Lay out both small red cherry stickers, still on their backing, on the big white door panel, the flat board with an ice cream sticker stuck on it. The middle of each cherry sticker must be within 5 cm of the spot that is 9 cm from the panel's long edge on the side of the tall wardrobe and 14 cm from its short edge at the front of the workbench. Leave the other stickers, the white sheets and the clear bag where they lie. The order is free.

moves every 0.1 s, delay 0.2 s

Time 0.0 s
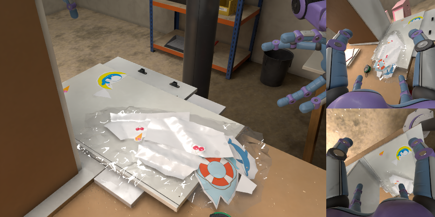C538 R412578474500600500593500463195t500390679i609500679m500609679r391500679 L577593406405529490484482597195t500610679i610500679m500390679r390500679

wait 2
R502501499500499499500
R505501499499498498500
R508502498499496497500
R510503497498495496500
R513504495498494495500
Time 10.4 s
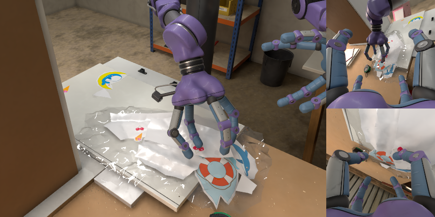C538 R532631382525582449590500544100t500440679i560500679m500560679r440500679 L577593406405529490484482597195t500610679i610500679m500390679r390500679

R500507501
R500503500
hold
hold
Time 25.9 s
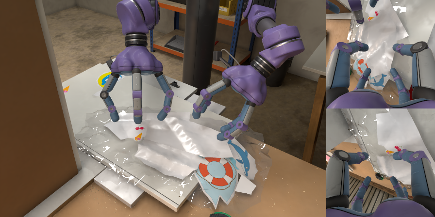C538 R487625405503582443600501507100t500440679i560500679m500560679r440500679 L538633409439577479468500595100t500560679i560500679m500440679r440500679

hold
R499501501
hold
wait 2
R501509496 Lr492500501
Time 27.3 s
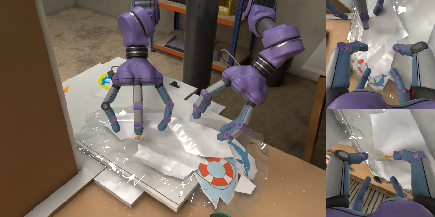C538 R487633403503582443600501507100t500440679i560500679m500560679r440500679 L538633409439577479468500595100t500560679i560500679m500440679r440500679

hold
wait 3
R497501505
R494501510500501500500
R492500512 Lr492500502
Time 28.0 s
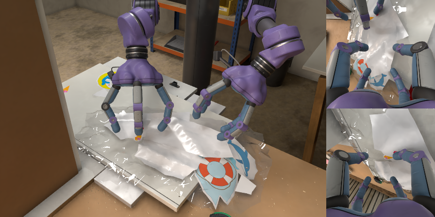C538 R487633403503582443600501507100t500440679i560500679m500560679r440500679 L538633409439577479468500595100t500560679i560500679m500440679r440500679

R493499511
R493500512500501500500
R493500511
R495501507
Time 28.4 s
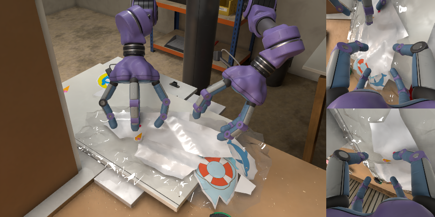C538 R484633408503582443600501506100t500440679i560500679m500560679r440500679 L538633409439577479468500595100t500560679i560500679m500440679r440500679

hold
hold
Lr491500501
hold
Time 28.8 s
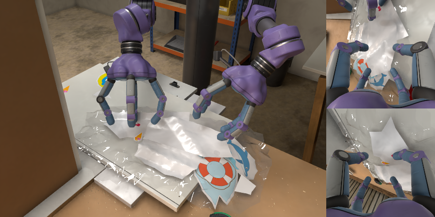C538 R482634411502582443600501505100t500440679i560500679m500560679r440500679 L538633409439577479468500595100t500560679i560500679m500440679r440500679

hold
R501496498 Lr491500500
R502492495
R503493493
R503498492
R502505495
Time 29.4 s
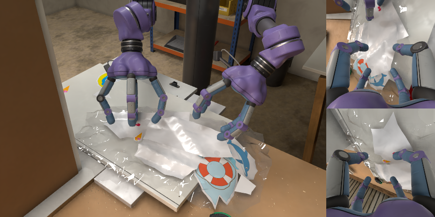C538 R483631410502582443600501505100t500440679i560500679m500560679r440500679 L538633409439577479468500595100t500560679i560500679m500440679r440500679

R501509498
L500502501
hold
Lr492500502
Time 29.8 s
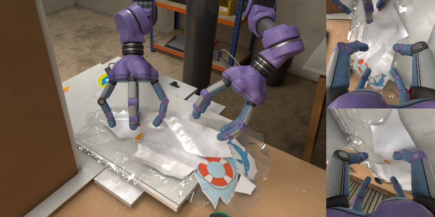C538 R484634408502582443600501505100t500440679i560500679m500560679r440500679 L538633409439577479468500595100t500560679i560500679m500440679r440500678

hold
R499501501 Lr493500502
R496501506
R492500511
R490500514500501500500
R491500514
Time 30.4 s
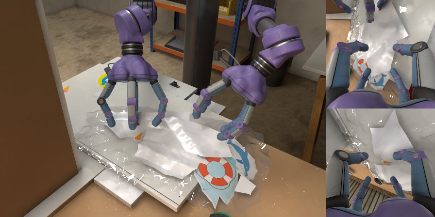C538 R482634410502582443600501505100t500440679i560500679m500560679r440500679 L538633409439577479468500595100t500560679i560500679m500440679r440500679

R491501514500501500500
R491500513
R495501508
L500503500r493501501
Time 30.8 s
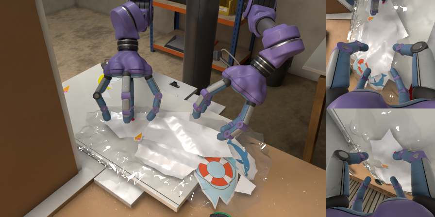C538 R478634416501582442600501504100t500440679i560500679m500560679r440500679 L538633409439577479468500595100t500560679i560500679m500440679r440500679

R500500500
hold
R499500501
R495500505500501500500 Lr493500500
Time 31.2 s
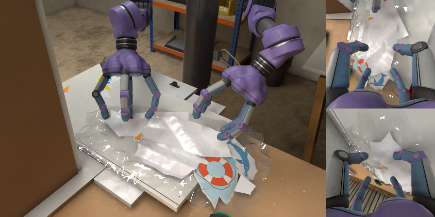C538 R478634417501582442600501504100t500440679i560500679m500560679r440500679 L538633409440577479468500595100t500560679i560500679m500440679r440500679

R490500510500502500500
R487500513500503500500
R487501512
R486500511500502500500 Lr494500501
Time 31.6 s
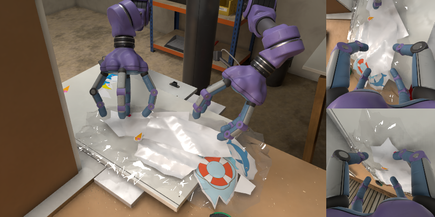C538 R475634420500582442600501502100t500440679i560500679m500560679r440500679 L538633409439577479468500595100t500560679i560500679m500440679r440500678

R486500510500502500500
R491500507
hold
hold
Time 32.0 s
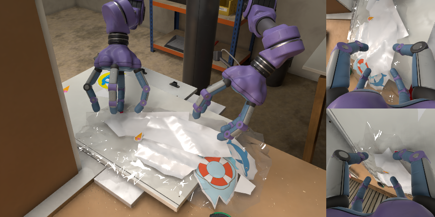C538 R469633425498582442600501499100t500440679i560500679m500560679r440500679 L538633409439577479468500595100t500560679i560500679m500440679r440500678

hold
R492500503500502500500 Lr494500502
R484501506500504500500
R480501507500504500500
R480501506500503500500
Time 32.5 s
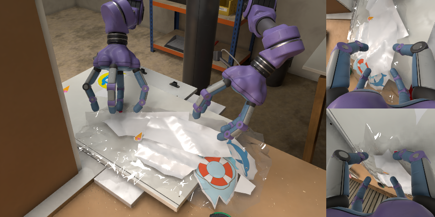C538 R468634426498582442600501498100t500440679i560500679m500560679r440500679 L538633409439577479468500595100t500560679i560500679m500440679r440500678

R480501505500503499500
R480501505500503500500
R480500504500504500500
R479500504500504500500
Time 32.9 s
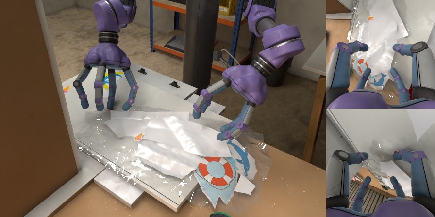C538 R459634428495582442600500492100t500440679i560500679m500560679r440500679 L538633409440577479468500595100t500560679i560500679m500440679r440500679

R479501503500503500500
R479501502500503500500 Lr493501501
R479500501500504500500
R480500500500504500500
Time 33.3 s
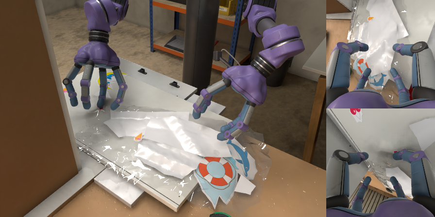C538 R450634430492582443599500487100t500440679i560500679m500560679r440500679 L538633409440577479468500595100t500560679i560500679m500440679r440500679

R488500500
hold
hold
hold
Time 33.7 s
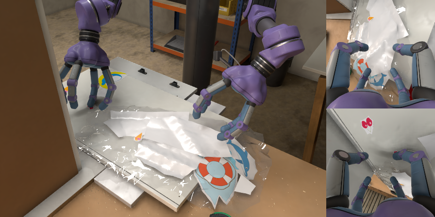C538 R443634431490582443598500483100t500440679i560500679m500560679r440500679 L538633409440577479468500595100t500560679i560500679m500440679r440500679

Lr493500500
R498500499
R490500499500501500500
R481500498500502500500
R477500498500502500500
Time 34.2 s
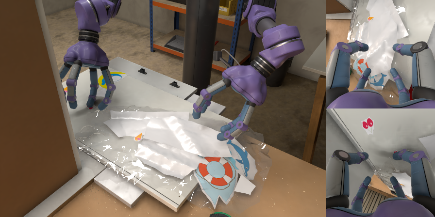C538 R442634430490582443598500482100t500440679i560500679m500560679r440500679 L538633409439577479468500595100t500560679i560500679m500440679r440500678

R477500498500502500500
R477500498500502500500
R478500498500502500500
R486500499 Lr493500502
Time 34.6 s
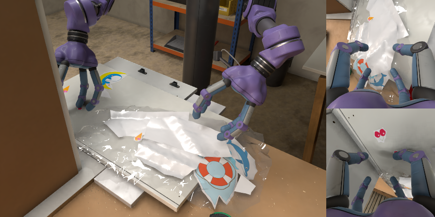C538 R432634430488582443598500479100t500440679i560500679m500560679r440500679 L538633409439577479468500595100t500560679i560500679m500440679r440500678

hold
R500501500
Lr493500501
hold
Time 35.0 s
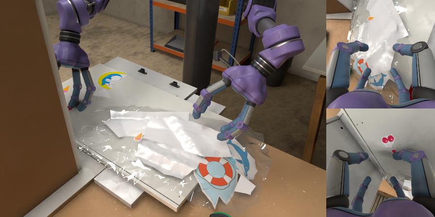C538 R428634429487582444598500478100t500440679i560500679m500560679r440500679 L538633409439577479468500595100t500560679i560500679m500440679r440500679

hold
hold
R501500500
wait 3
R500494500 L500496500
R500486500 L500488500
R500474502 L502475501
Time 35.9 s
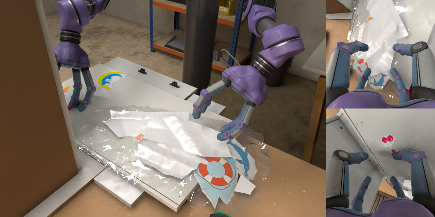C538 R428634429487582444598500478100t500440679i560500679m500560679r440500679 L538633409440577479468500595100t500560679i560500679m500440679r440500679

R501465506 L505465502r503500500
R503458514 L513458505r506500499
R505457521 L521456507
R506461525 L525461508
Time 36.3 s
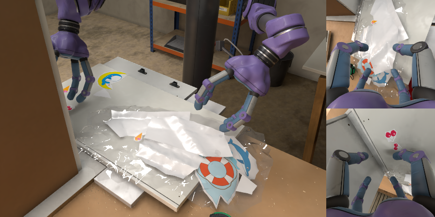C538 R428624431487581443598500478100t500440679i560500679m500560679r440500679 L539624410439577479468500595100t500560679i560500679m500440679r434500680

R505470524501500500500 L524470507
R503484515 L515483505
hold
R500500500
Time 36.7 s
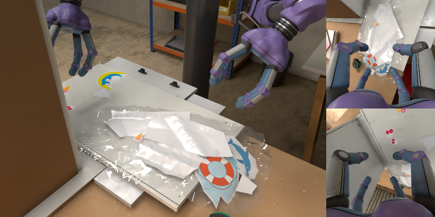C538 R430608440486581443597501478100t500440679i560500679m500560679r440500679 L548608413439576478467501595100t500560679i560500679m500440679r439500679

hold
hold
hold
hold
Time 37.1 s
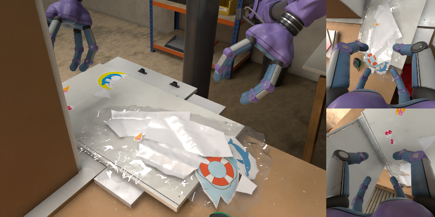C538 R431607442487582444597501478100t500440679i560500679m500560679r440500679 L549606413439576479468500595100t500560679i560500679m500440679r440500679

hold
hold
hold
hold
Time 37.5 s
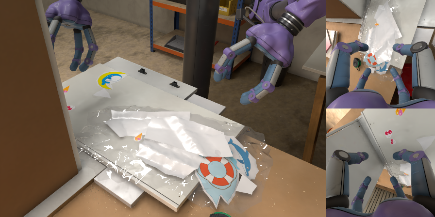C538 R431607442487582444598500478100t500440679i560500679m500560679r440500679 L549606413439576479468500595100t500560679i560500679m500440679r440500679

hold
hold
hold
hold
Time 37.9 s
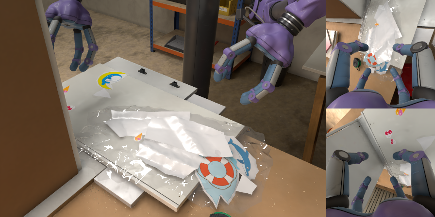C538 R431607442487582444598500478100t500440679i560500679m500560679r440500679 L549606413439576479468500595100t500560679i560500679m500440679r440500679

done
